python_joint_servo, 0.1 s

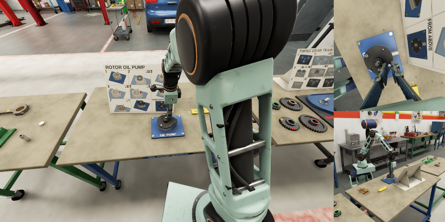R joints -47 25 -22 106 12 52 93, 434 229 85, -1 0 -100, 96 28 -1, 14. Torso joints 317. Base. Head 12 48. Camera -3 151 601, 66 14 -74, 21 -98 0
arm.servo_j([-0.820, 0.429, -0.383, 1.847, 0.208, 0.911, 1.626])
arm.gripper.move(0.014)
torso.move(0.317)
base.move(0.000, 0.000, 0.000)
head.move(0.208, 0.837)

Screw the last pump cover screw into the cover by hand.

arm.servo_j([-0.737, 0.415, -0.275, 1.849, 0.143, 0.902, 1.192])
head.move(0.206, 0.836)
